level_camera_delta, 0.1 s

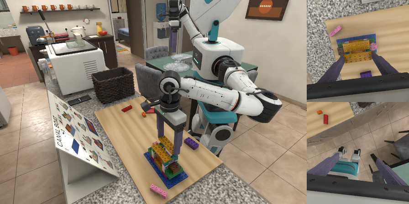R 121 268 1115, 0 100 0, -2 0 100, 128. L 44 473 463, 0 100 0, -51 0 86, 95. Base. Camera 601, -2 52 85, 100 3 0

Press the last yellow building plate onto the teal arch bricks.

R500500500 L500504500500500500490 B500500500
